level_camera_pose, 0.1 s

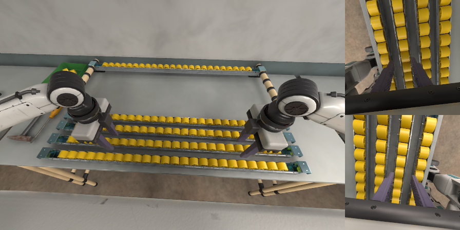R 252 462 190, 0 100 0, -6 0 -100, 47. L -225 462 217, 0 100 1, 6 -1 100, 46. Base. Head 3 54. Camera 524, 0 81 58, 100 0 0
R563616297500600500494500400047 L444616304500600501506499600046 B500500500 E500500

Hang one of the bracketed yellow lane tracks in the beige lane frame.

R563616298500600500494500400047 B524500500 E501500
